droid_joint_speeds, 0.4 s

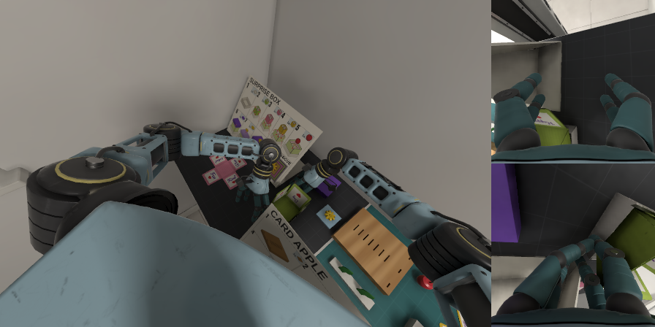R joints 62 12 -88 57 96 -68 -141, 472 6 34, -25 37 -90, -97 -3 26, 0, tips 19 22 123, 19 31 139, -19 10 140, -19 -11 140. L joints 48 38 -77 101 -90 97 120, 280 120 84, -61 -7 -79, 38 85 -37, 90, tips 19 53 131, 19 -53 131, -19 -53 131, -19 53 131. Torso joints 781. Base. Camera 114 37 665, 46 28 -84, 52 -86 0

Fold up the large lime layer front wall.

[-0.01, 0.03, -0.01, 0.09, -0.03, 0.02, 0.06, 1.00, 0.000, 0.000, 0.000, 0.000, 0.000, 0.000, 0.000, 0.000, 0.000, 0.000, 0.000, 0.000, 0.00, -0.03, -0.01, -0.05, -0.01, -0.01, -0.03, 0.19, 0.000, 0.000, 0.000, 0.000, 0.000, 0.000, 0.000, 0.000, -0.003, 0.000, 0.000, 0.000, 0.000, 0.000, 0.000, 0.000]
